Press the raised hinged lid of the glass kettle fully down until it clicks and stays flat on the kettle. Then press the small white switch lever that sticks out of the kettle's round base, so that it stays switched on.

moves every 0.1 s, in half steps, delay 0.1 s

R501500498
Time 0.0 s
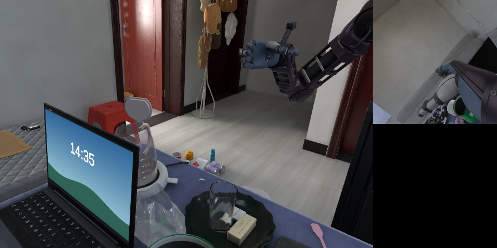C523 R544516390507493400400493494081t513490603i518589604m503590605r489590602l476588586e601557478

Rt506503501i500503499m500501500
Rt531522501i501508497m500508499r500503499
Rt549548489i503521488m500521494r499511496l498504498
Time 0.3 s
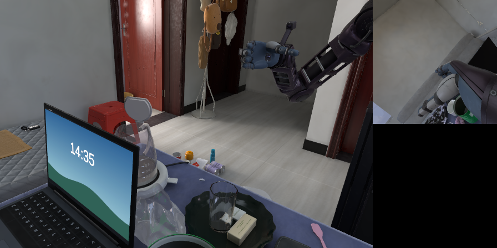C523 R544516390507493400400493494081t514490604i518590604m503590605r489590602l476588586e601557478

R502500497t542569472i504526481m500528489r497523487l495508494
Rt509574461i504522481m500525486r496526483l492513488
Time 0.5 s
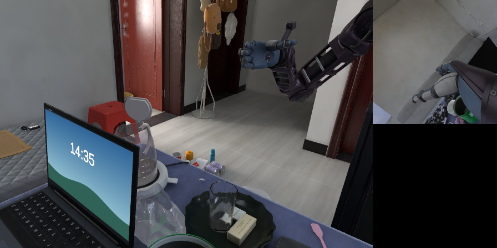C523 R544516390507493400400493494077t544509604i519598600m503599604r489594601l476589585e601557478

Rt488553469i502512488m500518487l492512488
Ri501504496m501508493l495506494
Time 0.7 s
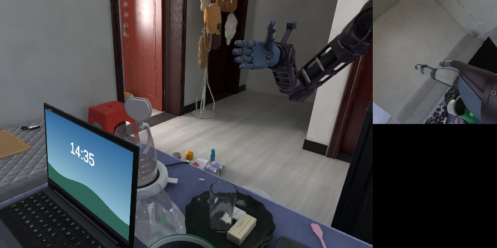C523 R544516390507493400400493494046t567558580i521614589m503618595r487612591l472594581e601557478

Rt490508496i499500500m500501499r500503497l498502497
Rt495495505i494480515m500477514r500492507l499499501
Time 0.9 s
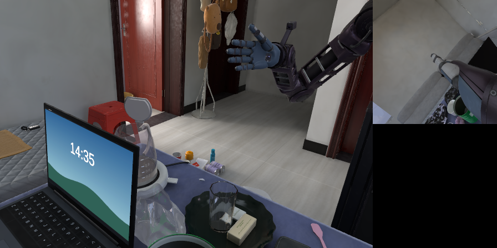C523 R544516390507493400400493494026t554583564i522617586m503626588r485619584l468600576e601557478

Rt493482510i492451522m499438513r502454517l501481510
Rt485471509i494434516m501418483r505422498l509448505
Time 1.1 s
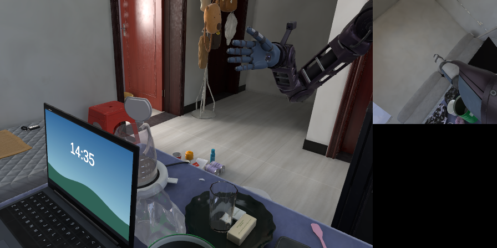C523 R544516390507493400400493494020t550584566i520612590m503620593r486619585l468599577e601557478

Rt475464500i498448505m502438460r506428464l513438480
Rt477469496i500471498m502473462r504461456l510457463
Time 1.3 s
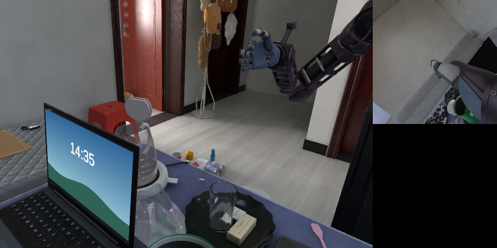C523 R544516390507493400400493494000t542569574i514572608m503564601r488573600l471576588e601557478

Rt484482495l507485471
Rt492491498i500498499r500499492
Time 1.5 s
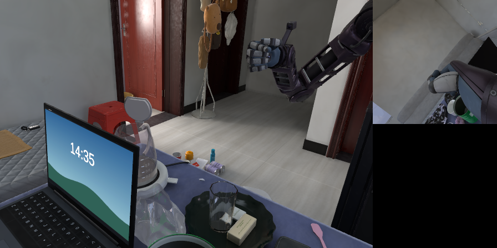C523 R544516390507493400400493494000t526547572i514547607m505538567r491534565l479534564e601557478

Rt497498498i500497499r500500497l500500496
R492504507506502501500t499498499i501496499
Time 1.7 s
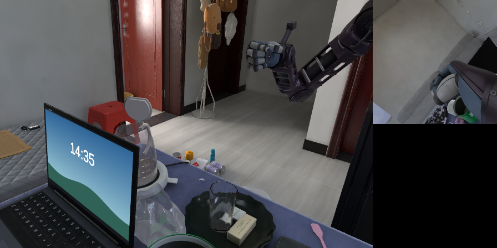C523 R544516390507493400400493494000t519539570i514545606m505537563r492534557l482532553e601557478

R477510519513506501500t499499499
R461520535522512501500t499499499
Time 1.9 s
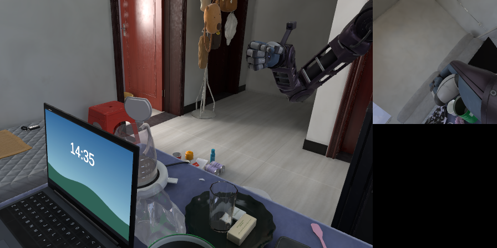C523 R544516390506494400400493494000t519538569i514542605m505537563r492534556l481532551e601557479

R449526549531516502500
R441532554536516502500
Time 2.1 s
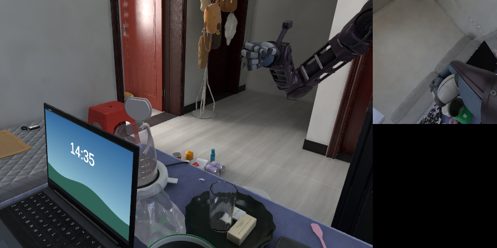C523 R540518393503501400400493497000t518537568i515541605m505537563r492534555l481532551e600554482

R439532555538518501500t500500499
R439532555536518502500
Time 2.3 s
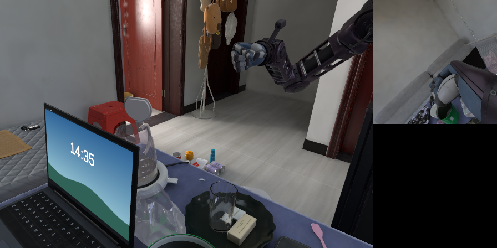C523 R534522399497513401400492502000t518537568i515541605m505537563r492534555l481532551e599549486

R439532555537518503500
R439534555537518503500
